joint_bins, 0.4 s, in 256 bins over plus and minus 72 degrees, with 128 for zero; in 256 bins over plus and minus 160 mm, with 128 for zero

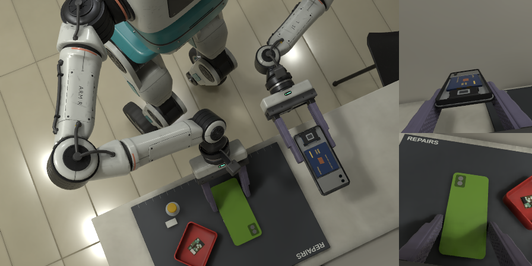R joints 100 47 -121 121 -132 72 105, 505 -244 25, 52 -18 -83, -32 -95 0, 80. L joints 49 25 -88 107 -41 -64 -87, 566 -25 110, 95 -32 -1, -32 -95 0, 76. Torso joints 368. Camera 553 -395 1218, -18 17 -97, 68 73 0

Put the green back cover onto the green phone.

132 128 127 129 131 128 128 120 128 128 128 128 128 128 128 120 128
